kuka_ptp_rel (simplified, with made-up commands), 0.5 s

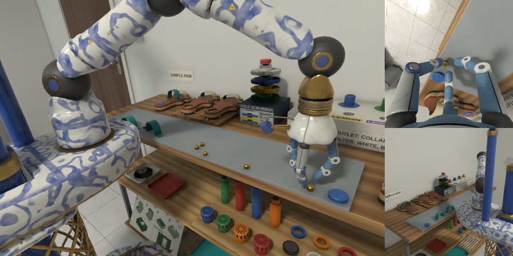R joints 58 55 -12 70 12 57 -71, 311 -524 47, 0 0 -100, 100 0 0, 27, tips 0 -21 147, 19 10 147, -19 11 147. Torso joints 541. Base. Camera -159 -640 370, 66 64 -40, 66 -74 -10

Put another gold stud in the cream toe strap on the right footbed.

PTP_REL {A1 0.63, A2 1.45, A3 0.18, A4 -1.96, A5 0.01, A6 0.52, A7 -0.40}
GRIP(26.9)
